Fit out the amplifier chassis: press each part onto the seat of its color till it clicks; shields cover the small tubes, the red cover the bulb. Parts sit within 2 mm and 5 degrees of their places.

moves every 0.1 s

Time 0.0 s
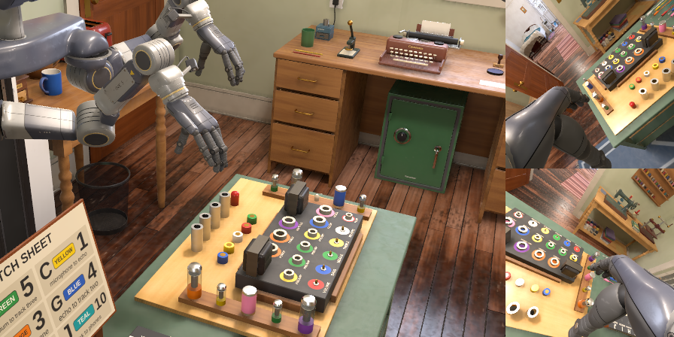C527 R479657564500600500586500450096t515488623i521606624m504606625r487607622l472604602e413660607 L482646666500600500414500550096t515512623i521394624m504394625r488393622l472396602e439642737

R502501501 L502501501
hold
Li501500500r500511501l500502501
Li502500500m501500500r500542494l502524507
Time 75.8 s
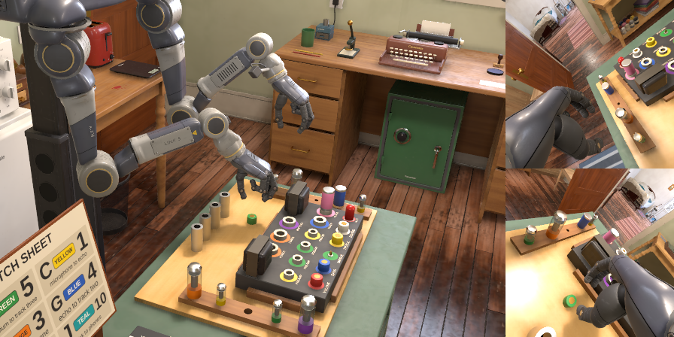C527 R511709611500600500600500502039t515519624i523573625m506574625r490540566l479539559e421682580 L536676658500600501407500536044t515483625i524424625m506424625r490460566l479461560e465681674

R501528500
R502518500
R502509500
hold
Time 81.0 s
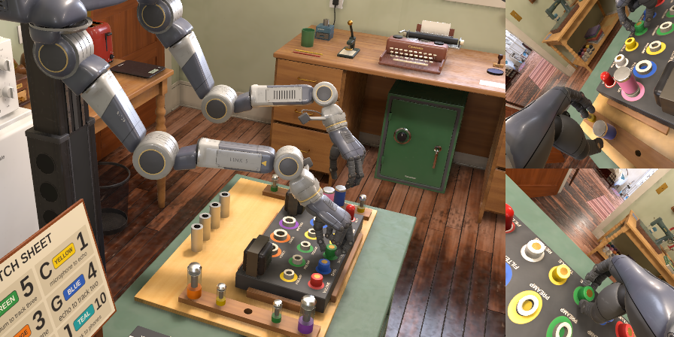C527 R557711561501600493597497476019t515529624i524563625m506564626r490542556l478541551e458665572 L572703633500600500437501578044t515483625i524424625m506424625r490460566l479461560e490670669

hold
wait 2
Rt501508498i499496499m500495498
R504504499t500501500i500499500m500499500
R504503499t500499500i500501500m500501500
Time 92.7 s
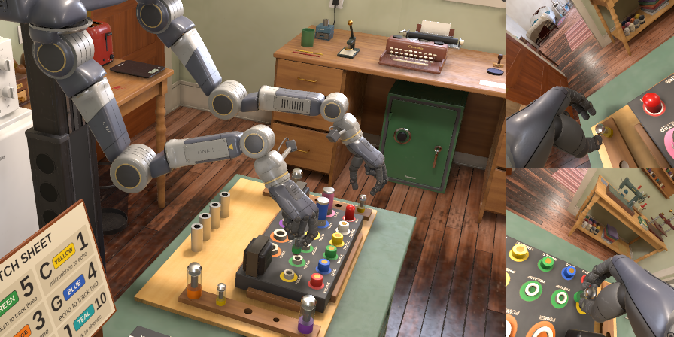C527 R536697549500600499584500445013t515531624i524560625m507560625r491541557l479541551e446673572 L587706627500600500407500537034t514478625i524429625m507429625r490460566l479462559e496664662

R508512518500491500500
R506511508501495500500r499501499
R504508502
Rt501512496m499494497r500501499
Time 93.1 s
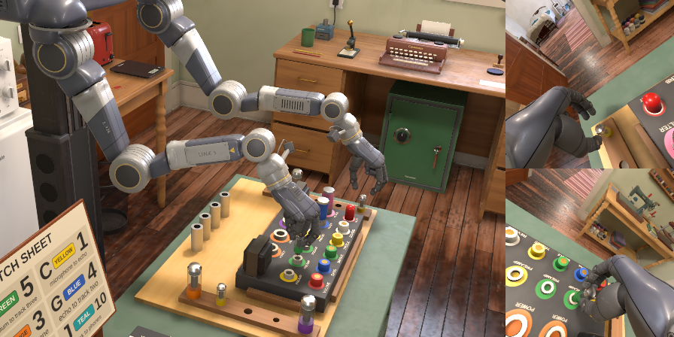C527 R537700553500600500587500451013t515531624i524560625m507560625r490542556l478541551e445674573 L587706627500600500407500537034t514478625i524429625m507429625r490460566l479462559e496664662

hold
Rt501513496i499494498
hold
hold
R503504498500499500500
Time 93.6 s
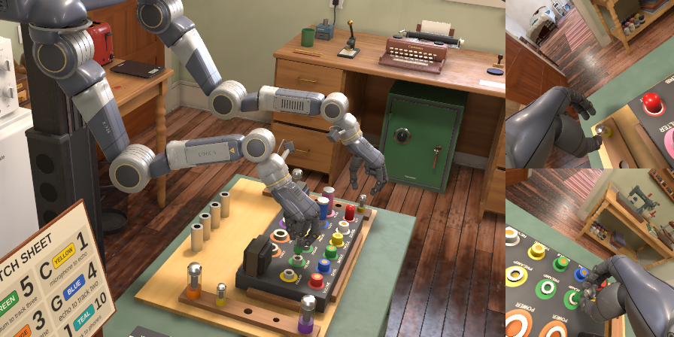C527 R537700553500600500587500451013t515531624i524560625m506560625r490543556l478541551e445674573 L587706627500600500407500537034t514478625i524429625m507429625r490460566l479462559e496664662

R503507498
R503511499
R503513499
R503511499
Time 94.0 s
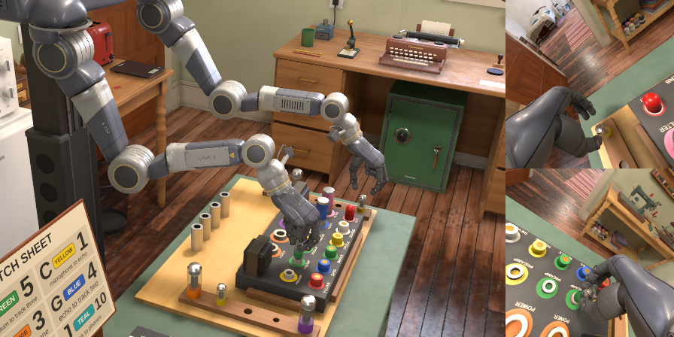C527 R537703553500600500588500452013t515531624i524560625m506560625r490543556l478541551e444674573 L587706627500600500407500537034t514478625i524429625m507429625r490460566l479462559e496664662

R503508499
R503506499
hold
R502504499
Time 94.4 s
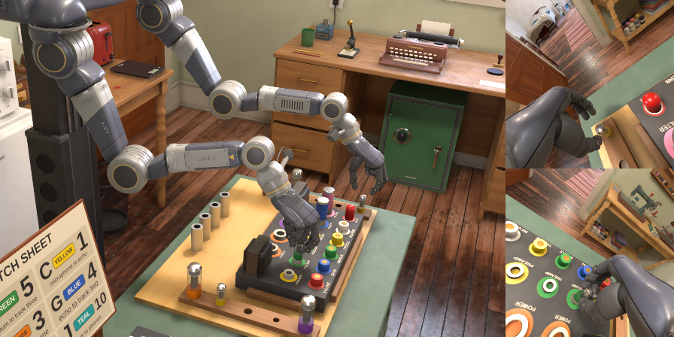C527 R537704553500600500588500452013t515531624i524560625m506560625r490543556l478541551e444674573 L587706627500600499407500537034t514478625i524429625m507429625r490460566l479462559e496664662

hold
Rt501516495i499492497m500492497
R502507500t502527489i498487495m500487494r500500501
R501510500t503533485i497484493m499484492
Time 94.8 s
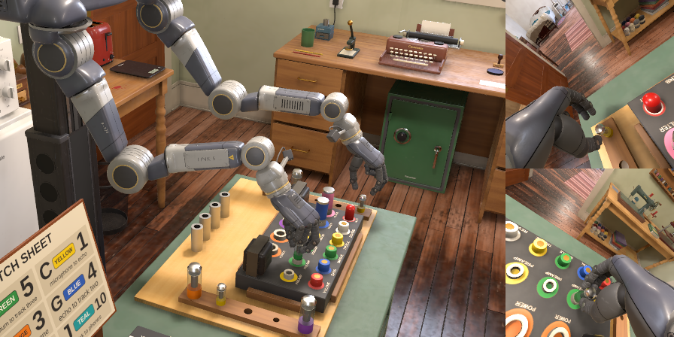C527 R537704553501600500588499452012t515532624i524559625m506560625r490543556l478541551e444675573 L587706627500600499407500537034t514478625i524429625m507429625r490460566l479462559e496664662

R500513500t504534485i497484494m499484492
R499516500t504533485m499483492r500500499
R499519499i497484493
R499520499
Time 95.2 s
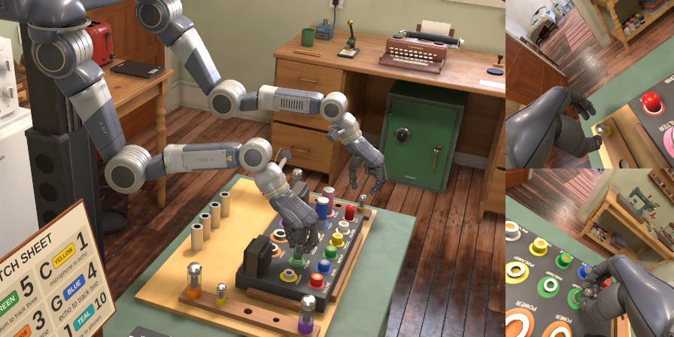C527 R537705553502600499588498452011t515533623i524559625m505559625r490543556l478541551e443675573 L587705627500600499407501537034t514478625i524429625m507429625r490460566l479462559e496664662

R499520499
R499520499
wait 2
R500513499t504528488i497486495m500486493r500501500
R502506499t503524491i497488496m500488495
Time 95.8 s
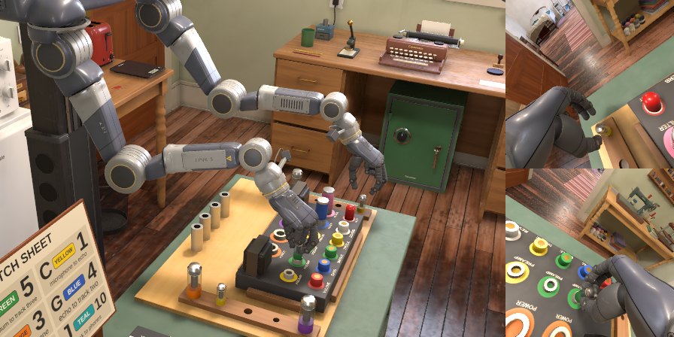C527 R537705553502600499588498452011t515533623i524559625m505560625r490543556l478541551e443675573 L587705627500600499407500537034t514478625i524429625m507429625r490460566l479462559e496664662

R503502498t503522492i498489496m500489495
R503499498t502520493i498490497m500490496
R503498499t502519493i499491497m500491496
Rt502518494
